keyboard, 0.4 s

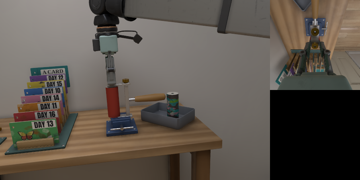R -84 126 690, 0 100 0, 17 0 -99, 30. Camera 299, -1 24 97, 100 6 0

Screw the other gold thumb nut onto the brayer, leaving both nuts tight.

> q47
